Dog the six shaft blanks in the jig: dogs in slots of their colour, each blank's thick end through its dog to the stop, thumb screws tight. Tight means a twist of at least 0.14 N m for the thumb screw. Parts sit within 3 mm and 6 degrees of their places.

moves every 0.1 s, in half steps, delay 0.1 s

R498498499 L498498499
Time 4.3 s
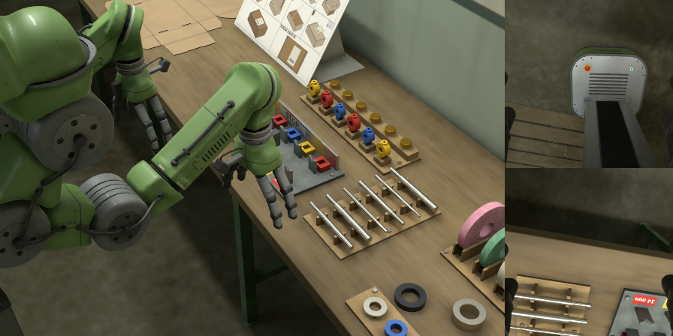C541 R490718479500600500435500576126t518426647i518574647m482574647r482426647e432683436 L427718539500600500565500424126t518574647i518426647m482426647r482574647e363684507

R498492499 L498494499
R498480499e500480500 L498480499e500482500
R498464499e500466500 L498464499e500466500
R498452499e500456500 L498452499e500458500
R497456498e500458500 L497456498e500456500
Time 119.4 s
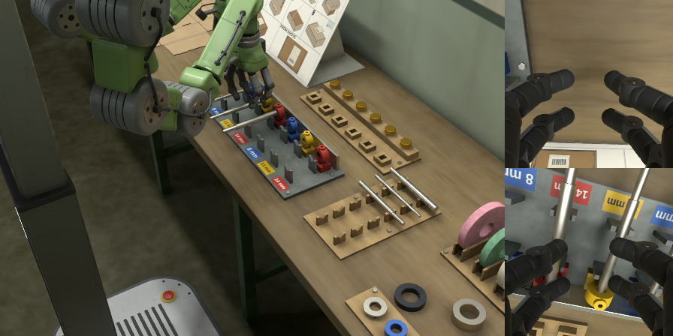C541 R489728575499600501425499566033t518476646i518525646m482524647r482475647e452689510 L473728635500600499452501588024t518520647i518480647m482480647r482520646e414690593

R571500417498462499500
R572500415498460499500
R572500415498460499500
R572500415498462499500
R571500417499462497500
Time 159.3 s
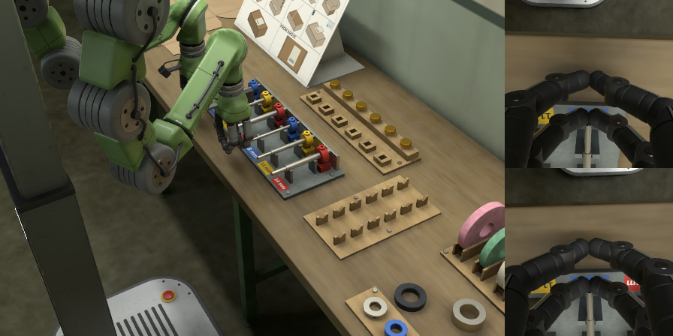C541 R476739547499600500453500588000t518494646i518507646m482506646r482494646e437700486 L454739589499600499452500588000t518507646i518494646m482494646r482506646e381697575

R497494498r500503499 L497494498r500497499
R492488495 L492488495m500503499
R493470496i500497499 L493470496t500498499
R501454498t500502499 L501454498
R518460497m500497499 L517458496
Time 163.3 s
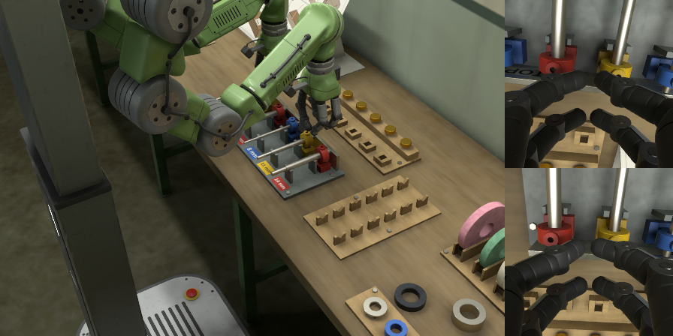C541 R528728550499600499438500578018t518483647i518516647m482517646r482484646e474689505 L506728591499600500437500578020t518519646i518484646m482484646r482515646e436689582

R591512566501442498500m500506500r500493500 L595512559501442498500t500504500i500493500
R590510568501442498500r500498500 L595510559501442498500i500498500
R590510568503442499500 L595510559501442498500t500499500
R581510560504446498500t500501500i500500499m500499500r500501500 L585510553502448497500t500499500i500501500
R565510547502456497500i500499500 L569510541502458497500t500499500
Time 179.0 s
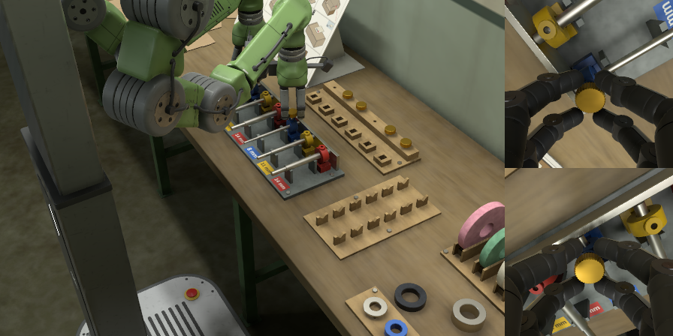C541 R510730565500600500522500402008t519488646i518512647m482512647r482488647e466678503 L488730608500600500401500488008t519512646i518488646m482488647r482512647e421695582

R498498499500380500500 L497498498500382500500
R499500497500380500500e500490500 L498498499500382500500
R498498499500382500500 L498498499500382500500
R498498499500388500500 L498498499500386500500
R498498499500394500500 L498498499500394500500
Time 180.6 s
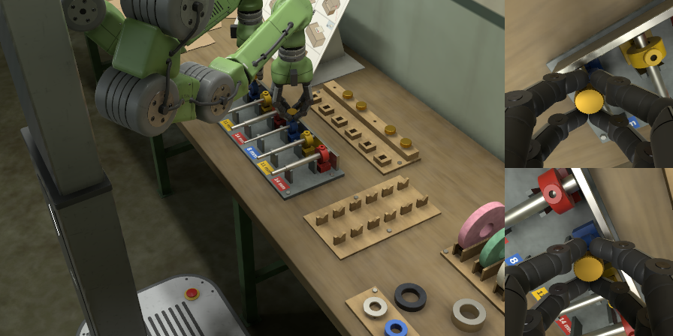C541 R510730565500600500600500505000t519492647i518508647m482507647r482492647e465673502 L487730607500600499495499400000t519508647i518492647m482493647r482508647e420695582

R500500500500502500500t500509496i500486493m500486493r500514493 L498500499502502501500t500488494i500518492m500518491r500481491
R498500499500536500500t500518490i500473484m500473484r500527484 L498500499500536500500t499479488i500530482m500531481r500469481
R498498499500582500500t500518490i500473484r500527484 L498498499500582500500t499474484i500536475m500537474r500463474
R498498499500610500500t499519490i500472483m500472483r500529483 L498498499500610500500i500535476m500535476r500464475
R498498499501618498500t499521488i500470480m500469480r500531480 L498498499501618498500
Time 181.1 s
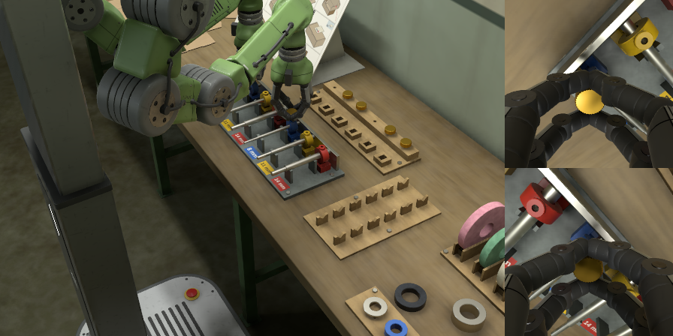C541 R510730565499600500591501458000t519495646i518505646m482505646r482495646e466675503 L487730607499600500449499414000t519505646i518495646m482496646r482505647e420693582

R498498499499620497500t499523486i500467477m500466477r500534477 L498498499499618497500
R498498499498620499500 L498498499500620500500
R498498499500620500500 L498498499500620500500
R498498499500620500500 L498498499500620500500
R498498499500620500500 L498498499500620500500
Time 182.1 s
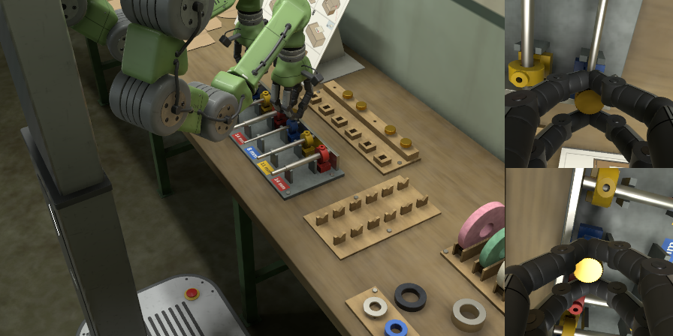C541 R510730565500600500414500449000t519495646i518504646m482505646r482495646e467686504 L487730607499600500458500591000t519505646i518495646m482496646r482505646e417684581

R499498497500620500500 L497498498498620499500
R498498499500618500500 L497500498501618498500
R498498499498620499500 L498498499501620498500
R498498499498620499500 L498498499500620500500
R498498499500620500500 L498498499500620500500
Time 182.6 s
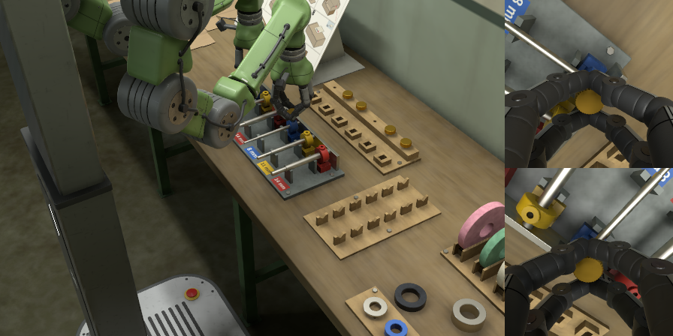C541 R510730565500600500415500553000t519495646i518504646m482505646r482495646e467691505 L487730607500600500561501579000t519505646i518495646m482496646r482505646e416680581

R498498499500620500500 L498498499500620500500
R499500497500620500500 L498498499501620498500
R499500497500620500500 L498498499501620498500e498498499
R497498498500620500500 L498498499500620500500
R498498499500620500500e502504504 L498498499500620500500e502504501
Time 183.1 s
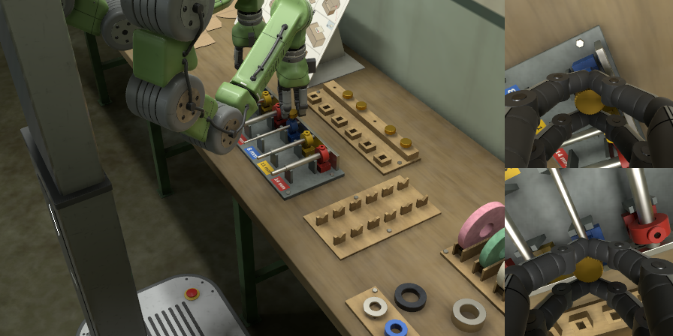C541 R510730565500600500508500600000t519495646i518504646m482505646r482495646e468695506 L487730607500600500598500482000t519505646i518495646m482496646r482505646e416677580

R498498499500618500500 L498498499500620500500
R498500499500618500500e500498500 L498498499500620500500e500502500
R498498499500620500500 L498498499500620500500
R498498496500622500500e502498501 L498498499498620499500e500502500
R499498497500620500500e496482495 L498498499498620499500e502506501
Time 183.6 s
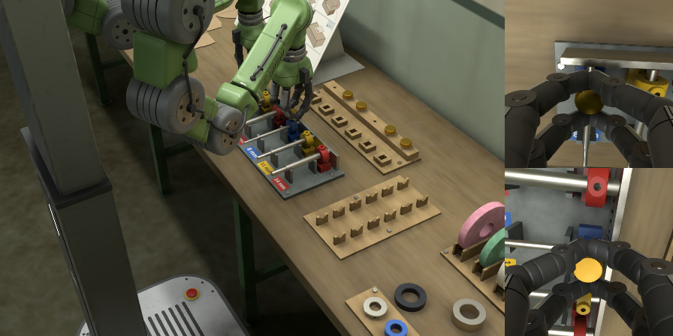C541 R510730565499600500592501539000t519495646i518504646m482505646r482495646e468695507 L487730607499600500530500405000t519505646i518495646m482496646r482505646e416677580

R498498499498618499500 L498498499500618500500
R498498499501586498500 L499500497501586498500
R498500499501538498500 L498500496500540500500
R498498499t499520489i500471482m500470482r500529482e502506501 Le498476499
Rt499516491i500476486m500475485r500525485
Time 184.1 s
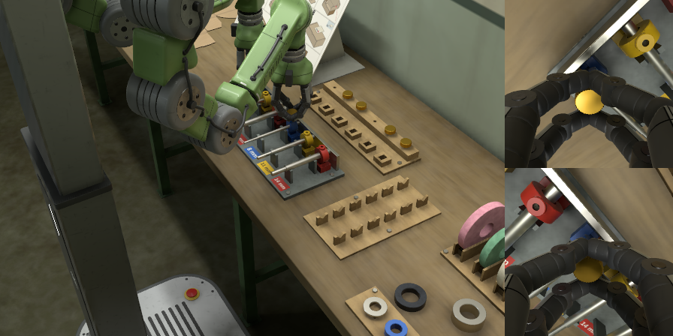C541 R510730565500600500598500481000t519495646i518504646m482505646r482495646e468695506 L487730607499600500470500405000t519504646i518495646m482496646r482505646e416673580

R498498499500500500500 Lt500477485
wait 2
Rt500514493i500480489m500479488r500521488 Lt499481489i500530481m500529481r500469480
Rt500504497i500492495m500491495r500508495 Lt499493495i500514492m500513492r500485491
Rt500496500i500504500m500504500r500496500 Lt499504500i500497499m500497499r500502499
Rt499494501i500507501m500507501r500493501 Lt499507501i500493501m500493501r500507500
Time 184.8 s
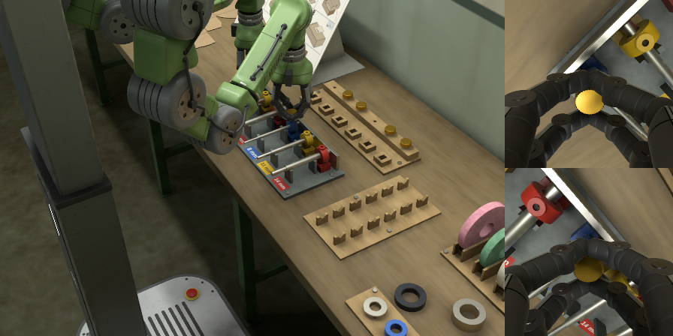C541 R510730565500600500598500481000t519493646i518505645m482506646r482494646e468695506 L487730607499600500470500405000t519506645i518495646m482494646r482506646e416673580

Rm500506501r500494501 L498498499
Ri500505501 Lt500504501i500495501m500495501
hold
L498500499500498500500
R498500499500466500500 L498500499500466500500e502520501
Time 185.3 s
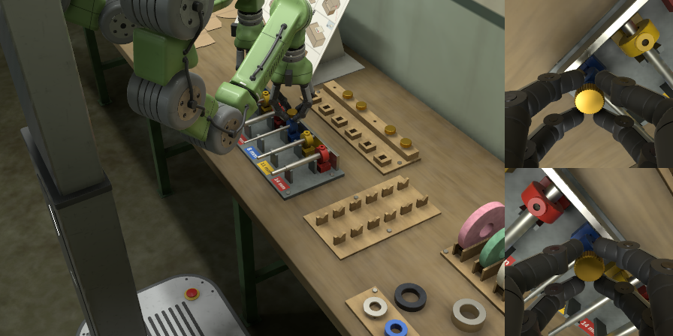C541 R510730565500600500598500481008t518488647i518512647m482512647r482488647e468695506 L487730607499600500471500404008t518512647i518488647m482488647r482512647e416673580

R498500499500418500500 L498498499500418500500
R498498499500390500500 L498498499501390498500
R499498497500382500500 L498498499500382500500
R499498497500380500500 L498498499500380500500
R498498499502380501500e499494497 L501498498502380501500e503512502
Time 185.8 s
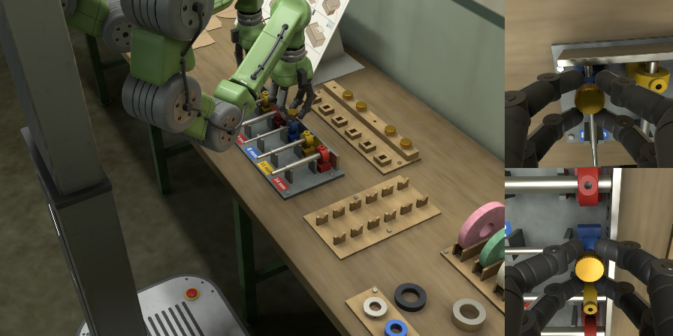C541 R510730565500600500575500566008t518488647i518512647m482512647r482488647e468692505 L487730607500600499558500419009t518512647i518488647m482488647r482512647e416679580

R498500499501380503500 L499500497502380501500
R500500500500382500500 L498498499500382500500
R498498499500382500500 L498498499500382500500
R498498499500382500500 L498500499500380500500
R499498497500380500500 L498500499500380500500
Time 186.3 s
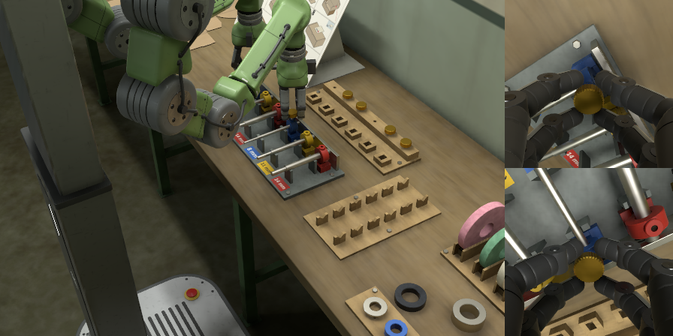C541 R510730565500600500476500597008t518488647i518512647m482512647r482488647e467688505 L487730607500600500599500514009t518512647i518488647m482488647r482512647e417684581

R498498499500380500500 L498498499500380500500
R498500499500380500500 L498498499502382501500
R498500499500380500500 L498500499502380501500
R498498499502382501500 L499500497500380500500
R498498499500380500500 L499498497500380500500
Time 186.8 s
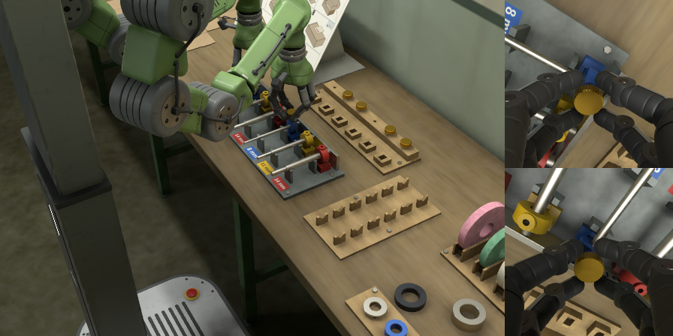C541 R510730565499600500403499524008t518488647i518512647m482512647r482488647e467684504 L487730607500600500533500594009t518512647i518488647m482488647r482512647e418689581

R499498497500382500500e498492499 L498498499500382500500e505504503
R498500499500382500500e500502500 L498500499500382500500e502496501
R498500499502380501500 L498500499500382500500
R498498499502380501500e498496499 L498498499500380500500e502500501
R498498499500380500500e500500500 L500498500500380500500e502496501
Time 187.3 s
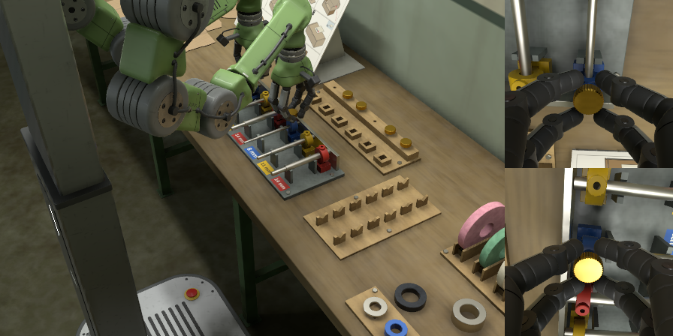C541 R510730565499600500434499425008t518488647i518512647m482512647r482488647e466682504 L487730607500600500432500574009t518512647i518488647m482488647r482512647e419690581

R498498499501382498500e501504503 L498500499500382500500e500496500
R498500499500380500500e498506499 L498500499500380500500e500500500
R499498497500380500500 L498498499500380500500
R498498499500380500500 L498498499500380500500
R498498499502380501500 L498498499500380500500
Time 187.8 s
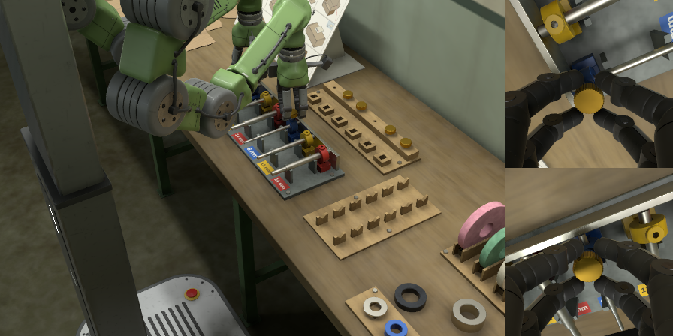C541 R510730565500600499536499407008t518488647i518512647m482512647r482488647e466681503 L487730607499600500403499474009t518512647i518488647m482488647r482512647e419692582

R498500499502380501500 L499500497500380500500
R499500497500382500500 L499500497500382500500
R498500499500386500500 L498498499500386500500
R498498499500392500500 L498498499502392501500
R498498499500414500500 L498498499502414501500
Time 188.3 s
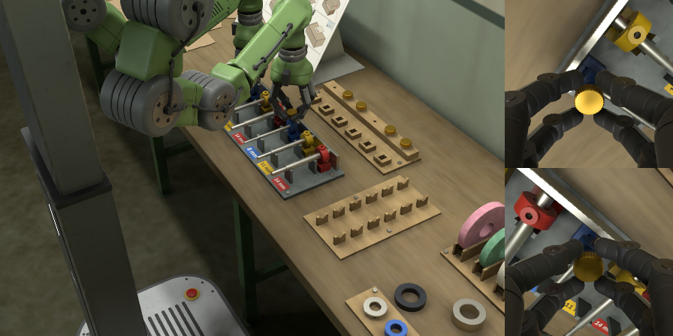C541 R510730565500600499599500485008t518488647i518512647m482512647r482488647e466677503 L487730607500600500475500403009t518512647i518488647m482488647r482512647e420695582

R498498499500454500500 L498500499500456500500
Re498476496
hold
hold
hold
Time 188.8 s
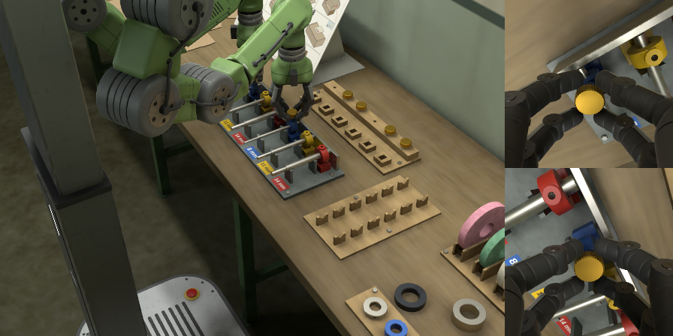C541 R510730565500600499600500505008t518488647i518512647m482512647r482488647e466673503 L487730607500600500494499400009t518512647i518488647m482488647r482512647e420695582

hold
hold
R499500497
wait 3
Rt500505500i500495500m500495500r500505500 L499496497t500495500i500505500m500505500r500495500
R497498501 L498496496
Rt500506500i500495500m500494500r500506500 Lt500495500i500505500m500505500r500495500
Rt500499500i500494500m500495500r500505500 L498498499t500495500i500505500m500506500r500495500
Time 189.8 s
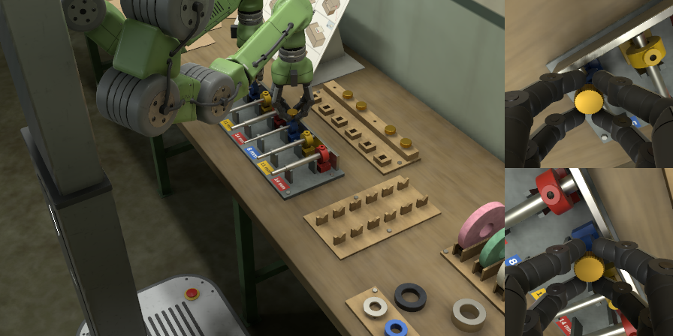C541 R510730565500600499600500505001t518492647i518509647m482509647r482491647e466673503 L487730607499600500494500400001t518508647i518491647m482491647r482509647e420695582

Rt500509495i500487493m500486493r500513493 Lt500491496i500513494m500513494r500488494
R500500500500508500500t500520489i500473484m500472483r500527483 L498498499500506500500t500484492i500523488m500523488r500478488
R500500500500548500500t500527484i500465476m500464475r500536475 L498500499500546500500t500480489i500528483m500528483r500472483
R498498499501592498500i500467477m500466476 L498498499501592498500
R497496498501616498500r500534477 L498498499501616498500t500480489i500529482m500528482r500471483
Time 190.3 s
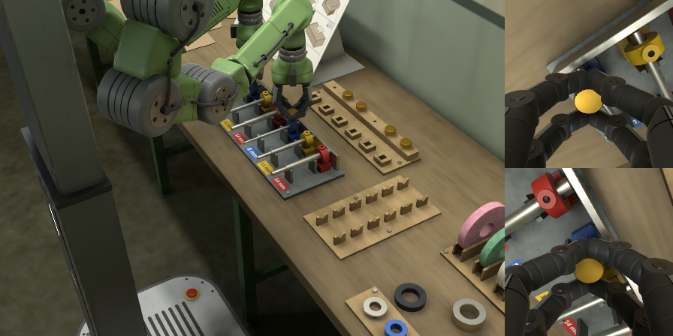C541 R510730565500600499598500482000t518495646i518505646m482505646r482495646e466675503 L487730607499600500472499404000t519504646i518494646m482496646r482506646e420694582

R498496499500620500500 L498498499500620500500t499479487i500533479m500531480r500468480
R498498499500620500500 L498498499500620500500t499477485i500535476m500534476r500466477
R498498499500620500500 L498498499500620500500
R498498499500620500500 L498498499500618500500
R498498499498620499500 L498498499500618500500
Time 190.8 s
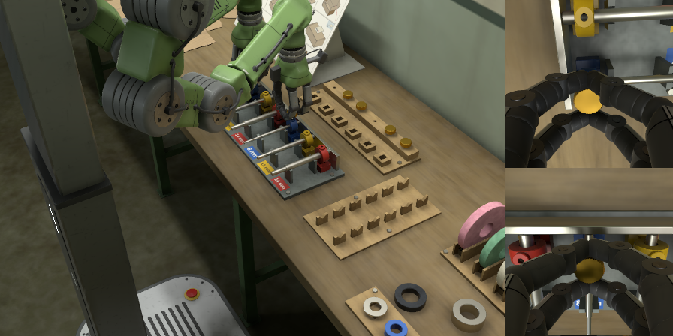C541 R510730565499600500530500405000t518495645i518505646m482505646r482495646e466680503 L487730607500600500402500480000t519503646i518494646m482496646r482505646e418690581

R498498499498618499500 L498498499498620499500
R498498499501618498500 L498498499498620499500
R498498499501620498500 L498498499500620500500
R498498499500620500500 L498498499500618500500
R498498499500620500500 L497498498500618500500
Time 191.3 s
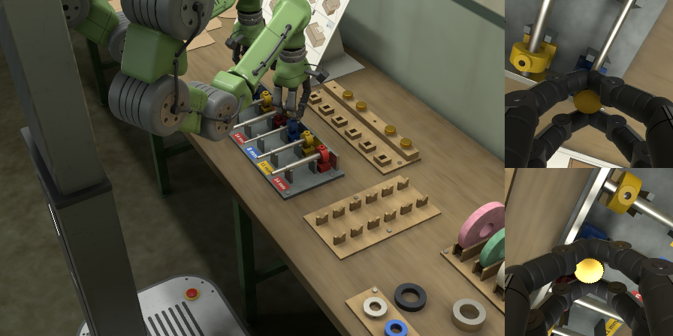C541 R510730565500600500429500429000t518495645i518505646m482505646r482495646e467686504 L487730607500600500437500578000t519503646i518494646m482496646r482505646e417685581

R498498499500620500500 L497498498501620498500
R498498499500620500500 L499498497501620498500
R498498499500618500500 L498498499500620500500
R498498499500618500500 L498498499500618500500
R498498499500620500500 L498498499500620500500
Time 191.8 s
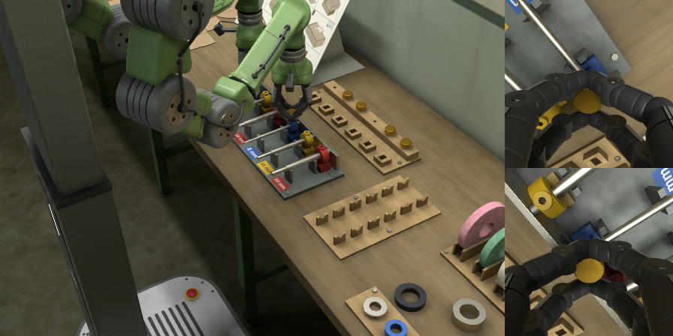C541 R510730565500600500404500529000t518495645i518505646m482505646r482495646e467691505 L487730607500600500539500592000t519503646i518494646m482496646r482505646e416681581

R498498499500620500500 L498498499500620500500
R498498499500620500500 L498498499500620500500
R498498499500620500500 L498498499500618500500
R498498499500620500500 L498498499498620499500e498498499
R498498499500618500500 L497498498498620499500
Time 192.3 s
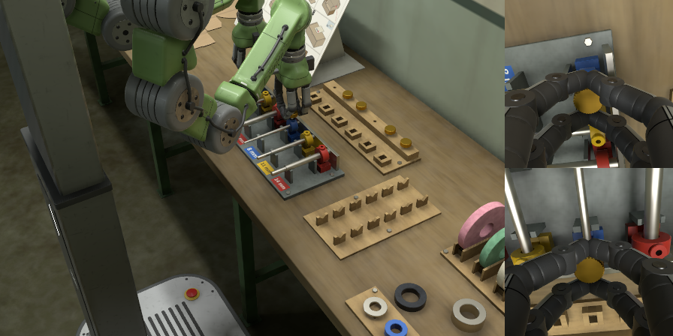C541 R510730565500600500482500598000t518495646i518505646m482505646r482495646e468695506 L487730607499600500600501509000t519503646i518494646m482496646r482505646e416677580

R498498499500618500500 L497498498501620498500e498504499
R498498499500618500500e502496501 L498498499501618498500e500504500
R498498499500620500500 L498498499500620500500
R498498499500620500500e502498501 L498498499500620500500e502500501
R498498499500618500500 L498498499500618500500
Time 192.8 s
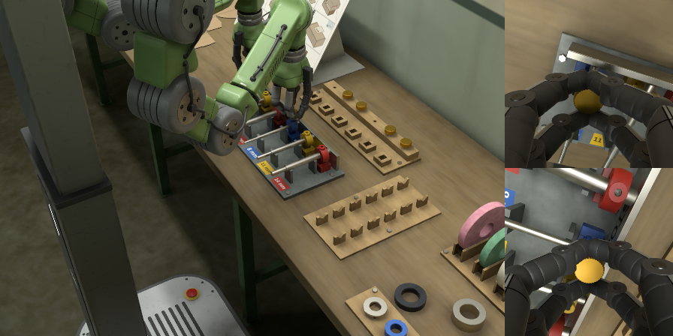C541 R510731565500600500578500562000t518495646i518505646m482505646r482495646e469696507 L487730607499600500554500416000t519503646i518494646m482496646r482505646e416677580

R498498499500616500500e497490498 L498498499500614500500
R498498499500608500500 L498498499498608499500e500484500
R497498498501574498500 L498498499498574499500
R498500499501532498500 L498500499500532500500r500466477
R498498499 L498498499
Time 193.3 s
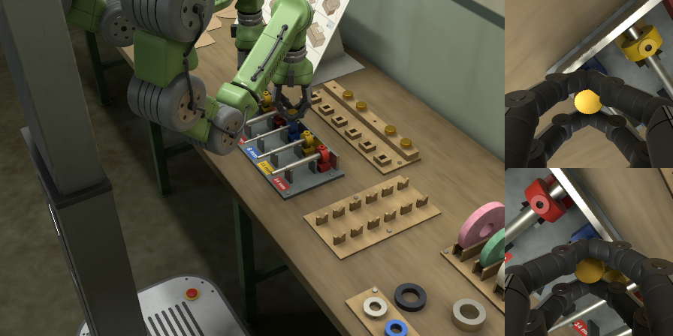C541 R510731565500600500598500482000t518495645i518505646m482505646r482495646e468696507 L487730607500600500472500404000t519503646i518494646m482496646r482505646e416674580

hold
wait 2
Rt500522487i500469479m500468479r500532479 Lt500478486i500534477m500532478r500467478
Rt500513493i500480488m500480488r500520488 Lt500488493i500522488m500520488r500479488
Rt500500499i500497498m500497498r500502498 Lt500501499i500504497m500502498r500497498
Rt500493501i500507501m500507501r500493501 Lt500508501i500495500m500493501r500506501
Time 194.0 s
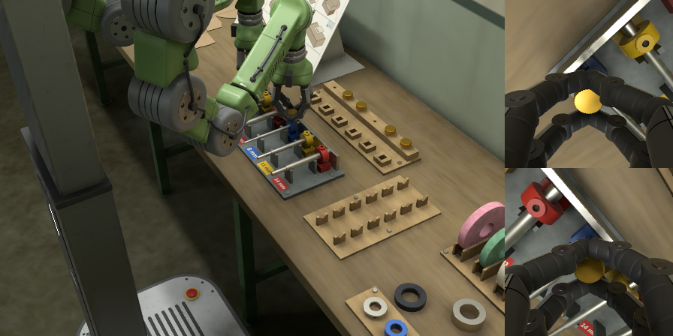C541 R510731565500600500598500481000t519495646i518505646m482505646r482495646e468696507 L487730607500600500471500404000t519504646i518494646m482495646r482506646e416674580

Li500494501m500493501r500506501
Li500495501
Ri500504500m500504500 Li500496500m500495500r500503500
Ri500503500m500503500 Li500497500m500496500
R498498499500482500500i500501500m500501500 L498500499500482500500
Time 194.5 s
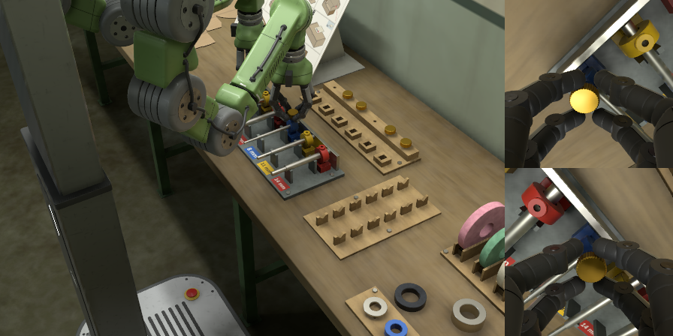C541 R510731565500600500598500481008t519488647i518512646m482512647r482488647e468696507 L487730607500600500471500404007t519511647i518488646m482488646r482512647e416674580

R498498499500438500500 L498500499500438500500e502518501
R498498499500400500500i500499500 L498498499500400500500i500501500m500501500
R499500497500384500500m500499500 L499498497500384500500
R499500497500380500500 L499498497500380500500
R498500499500382500500 L498500499502380501500
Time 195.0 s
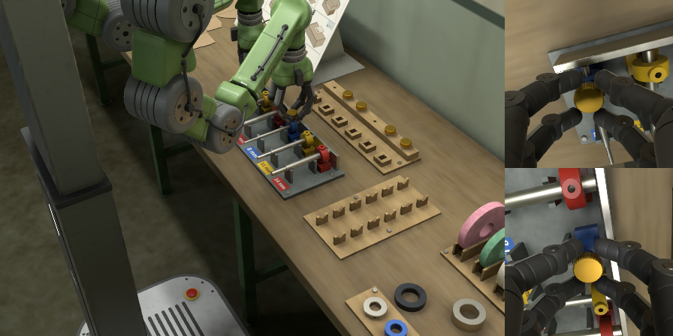C541 R510731565500600500586500551008t519488647i518512646m482512647r482488647e468693506 L487730607500600499542500409008t519511647i518488646m482487646r482512646e416679580

R498498499500380500500 L498500499502380501500
R498498499500380500500 L498498499500380500500
R498498499500382500500 L498498499500382500500
R498500499500382500500 L498498499502380501500
R498500499500380500500 L499500497502380501500
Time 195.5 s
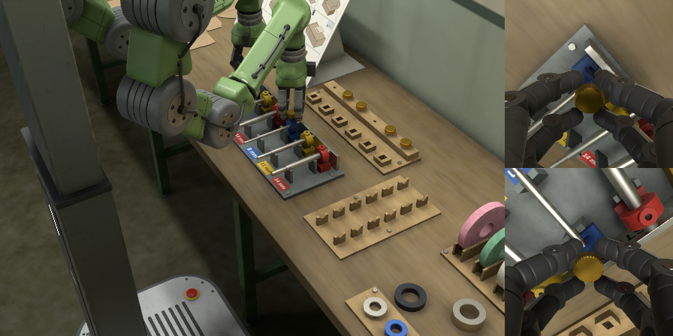C541 R510730565500600500495500600008t519488647i518512646m482512647r482488647e467689505 L487730607500600500600500495008t519511647i518488646m482488646r482512646e417685581

R499500497500380500500 L499500497500382500500
R498498499500380500500 L498500499500382500500
R498498499500380500500 L498498499500380500500
R498498499500380500500 L498498499500380500500
R498498499500382500500e498492499 L498500499500380500500e503506502
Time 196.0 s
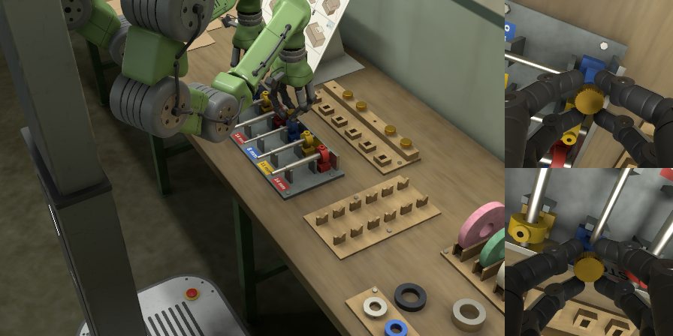C541 R510731565500600500409500542008t519488647i518512646m482512647r482488647e466684504 L487730607500600500551500586008t519511647i518488646m482488646r482512646e418690581

R498498499500382500500 L498500499500380500500e502498501
R498498499500382500500e500492500 L498498499500382500500e500496500
R499500497500380500500e500500500 L499498497500382500500e502498501
R498500499500380500500e500506500 L499500497500382500500e502500501
R500498500500380500500 L498500499500380500500
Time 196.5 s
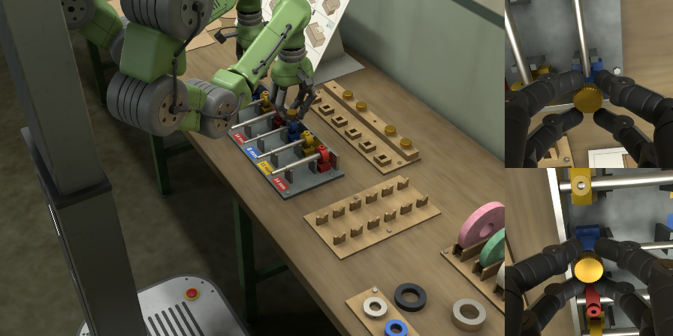C541 R510731565500600500421500439008t519488647i518512646m482512647r482488647e466683504 L487730607500600500447500585008t519511647i518488646m482488646r482512646e418690581

R498498499500382500500 L498498499500380500500
R498498499502380501500 L498498499500380500500
R498500499502380501500 L498498499500380500500
R499500497500380500500 L498500499500380500500
R499500497500380500500e498470496 L498500499500382500500
